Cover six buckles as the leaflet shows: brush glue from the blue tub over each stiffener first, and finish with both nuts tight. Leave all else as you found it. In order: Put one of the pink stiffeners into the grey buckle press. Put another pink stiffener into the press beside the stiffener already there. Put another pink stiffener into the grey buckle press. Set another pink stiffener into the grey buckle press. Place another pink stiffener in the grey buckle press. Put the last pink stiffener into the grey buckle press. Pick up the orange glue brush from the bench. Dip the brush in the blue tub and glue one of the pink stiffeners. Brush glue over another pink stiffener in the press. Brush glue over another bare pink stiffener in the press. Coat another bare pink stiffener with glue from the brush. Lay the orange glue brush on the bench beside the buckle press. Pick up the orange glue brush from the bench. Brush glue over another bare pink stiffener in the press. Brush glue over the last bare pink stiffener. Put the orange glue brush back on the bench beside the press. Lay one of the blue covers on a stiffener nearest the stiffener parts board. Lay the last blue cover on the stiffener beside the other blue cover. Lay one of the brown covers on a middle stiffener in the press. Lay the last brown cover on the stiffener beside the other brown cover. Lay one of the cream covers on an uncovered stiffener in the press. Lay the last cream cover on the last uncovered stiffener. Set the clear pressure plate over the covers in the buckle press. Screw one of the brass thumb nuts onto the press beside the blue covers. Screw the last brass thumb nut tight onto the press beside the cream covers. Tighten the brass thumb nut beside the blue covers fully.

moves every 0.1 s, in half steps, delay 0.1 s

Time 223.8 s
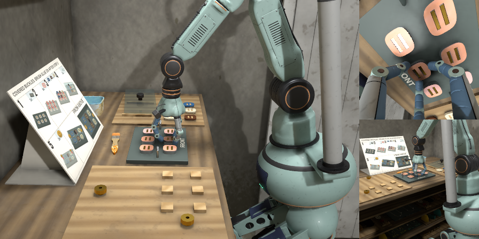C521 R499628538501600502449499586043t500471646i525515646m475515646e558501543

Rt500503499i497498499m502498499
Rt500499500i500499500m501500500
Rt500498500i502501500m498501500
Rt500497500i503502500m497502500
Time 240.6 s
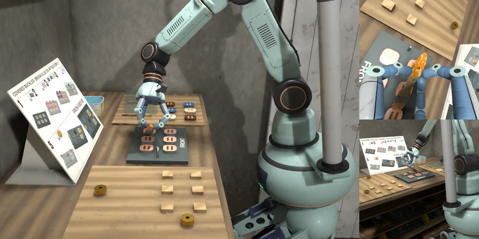C521 R482614524493583444400495505017t500477632i514508629m494508629e550505549

R468484498
R495470497
R508472497
hold
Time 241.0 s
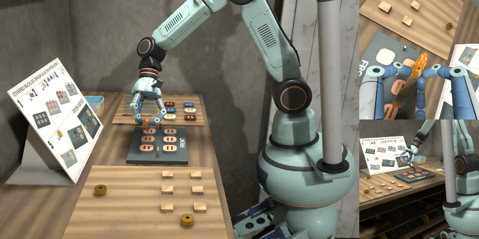C521 R478610523493583444400495505017t500477632i514508629m494508629e550505548

hold
hold
R492492530495512506500
R487488560489524513500
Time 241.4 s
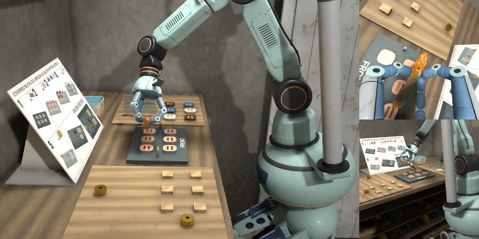C521 R478609524493582444400495506017t500477632i514508629m494508629e551504548

R489500568493518510500
R496516558
R499526530
R505526507
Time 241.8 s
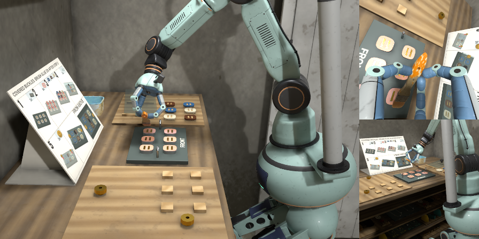C521 R476610537482579442402490517017t500477632i514508629m494508629e552504552

R533516496
R550506497
R504500497
R451500496
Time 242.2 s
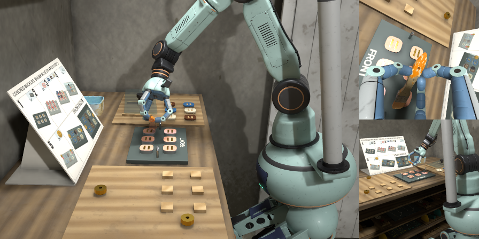C521 R482613537482579442402490517017t500477632i514508629m494508629e553503552

R487504496
R547504494
R514500494t500516491m499485495
R452502493
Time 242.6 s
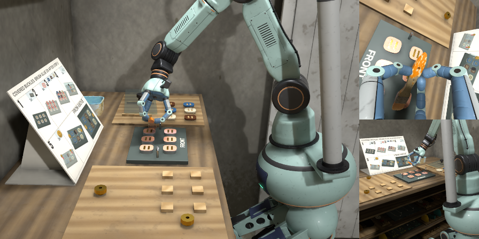C521 R482613536482579442402490517017t500477632i514508630m494508629e553503552

R483506490
R546504491
R516498490
R453502491
